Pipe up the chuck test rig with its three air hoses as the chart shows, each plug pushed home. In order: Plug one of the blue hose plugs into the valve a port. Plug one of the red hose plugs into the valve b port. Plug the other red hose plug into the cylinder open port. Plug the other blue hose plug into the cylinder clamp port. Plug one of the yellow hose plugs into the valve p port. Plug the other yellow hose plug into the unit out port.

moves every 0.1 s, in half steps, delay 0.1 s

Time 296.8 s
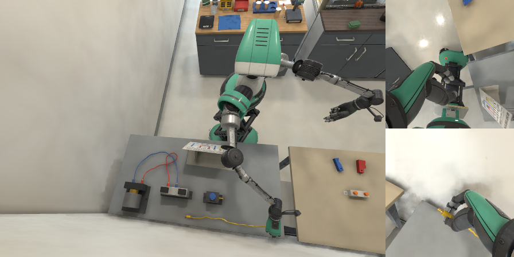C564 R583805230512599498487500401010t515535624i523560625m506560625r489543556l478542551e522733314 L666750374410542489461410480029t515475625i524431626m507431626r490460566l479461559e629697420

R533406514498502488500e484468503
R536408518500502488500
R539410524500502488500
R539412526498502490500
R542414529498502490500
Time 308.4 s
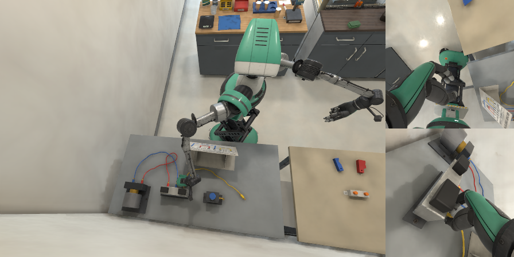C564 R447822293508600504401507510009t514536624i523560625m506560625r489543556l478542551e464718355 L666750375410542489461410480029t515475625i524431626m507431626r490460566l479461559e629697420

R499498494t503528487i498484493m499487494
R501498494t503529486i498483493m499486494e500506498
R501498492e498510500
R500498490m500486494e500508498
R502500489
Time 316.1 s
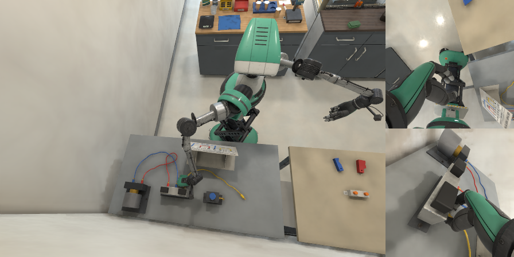C564 R447822291502600493401503513008t514535623i523558625m507558625r490542556l478541551e463719355 L666750375410542489461410480029t515475625i524431626m507431626r490460566l479461559e629697420

R505502493
R504502497
R502502502
R501502504
R501502506
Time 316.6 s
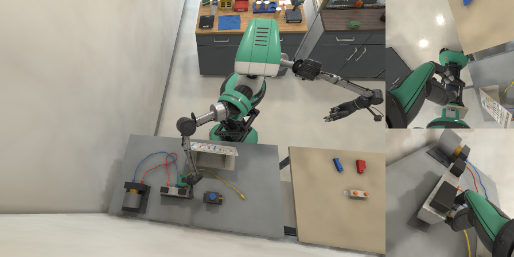C564 R447822291502600492401503512008t515535623i523558626m507557625r490542556l478541551e463718356 L666750375410542489461410480029t515475625i524431626m507431626r490460566l479461559e629697420

hold
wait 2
R500500502t501522491i498488495m499489495
R502500500t499500500i500499500m500499500
Rt500499500i500501500m500501500
Rt500499500i499502500m500502500
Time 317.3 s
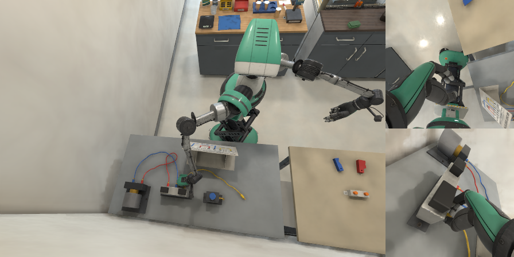C564 R447822291502600491401503511008t516535624i524558626m506556625r490542556l478541551e463717357 L666750374410542489461410480029t515475625i524431626m507431626r490460566l479461559e629697420

Rt500499499i499502499m500502499
R500498502t500498500i500502500m500502500
R501482506498500500500t499492500i500508500m500509500r500500503l500499501
R502462512496500501500t499492501i500509500m500512500r500499504l501498505
R508442521494500501500i500506500m500508500r500498508l500499504
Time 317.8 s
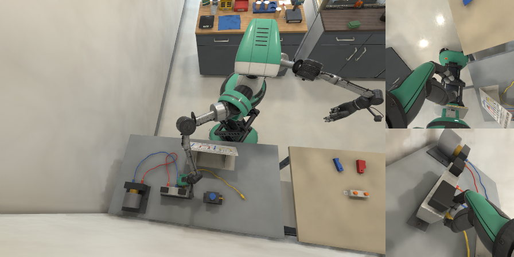C564 R447821292502600491401503511017t516531624i523563626m506561625r490542556l478541551e462717358 L666750374410542489461410480029t515475625i524431626m507431626r490460566l479461559e629697420

R521428525490498500500l500499503
R542426519491496504500l500500502e493466550
R565434509496492509500r500500502e499476527
R584450493500490512500r500500502l501500502
R593464483502488514500
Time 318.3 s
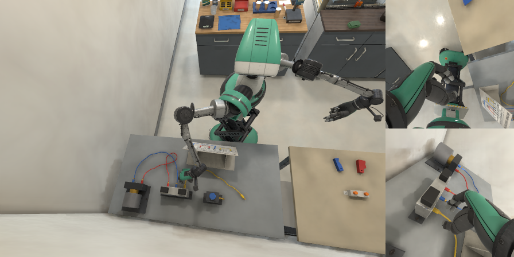C564 R455803296499599485400501508030t515524624i523569626m506569625r490540564l478540556e460708369 L666750375410542489461410480029t515475625i524431626m507431626r490460566l479461559e629697420

R598474478504486513500l500500502
R600480478504484513500
R600484478504482509500
R600488480503480504500
R598490480500476498500l501499501
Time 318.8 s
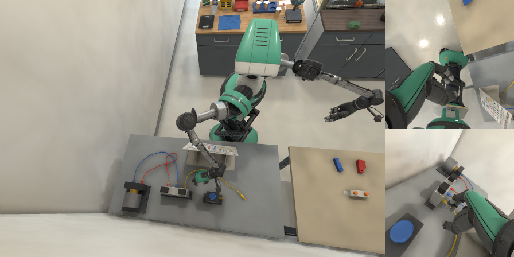C564 R480796291489599487401489495030t515524624i523569626m506569625r490540566l478540559e465709357 L666750374410542489461410480029t515475625i524431626m507431626r490460566l479461559e629697420

R596490483499474492500
R596494483498472488500e508522476
R596498483499470484500
R594506481501470484500
R592514481501470486500
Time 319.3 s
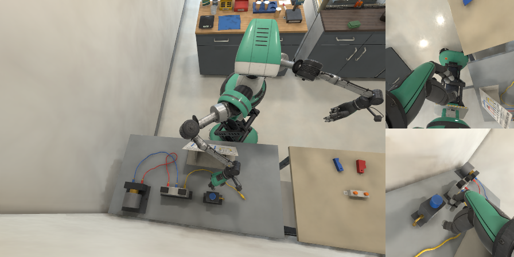C564 R503794287498599484404494474030t515524624i523569626m506569625r490540566l479539560e468714348 L666750375410542489461410480029t515475625i524431626m507431626r490460566l479461559e629697420

R592526480504470489500
R589536476507472495500
R583548475510474500500
R577556474509476506500
R569560476508478511500
